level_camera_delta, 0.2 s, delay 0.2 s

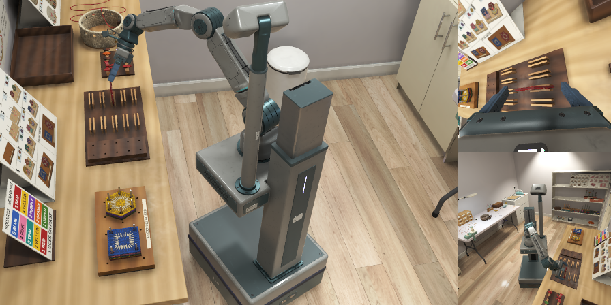R -412 1351 1724, -40 75 -53, -16 51 85, 110. Base. Camera 1458, 3 71 70, 100 -4 0

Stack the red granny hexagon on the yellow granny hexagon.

R500507495501500500500 B500500500
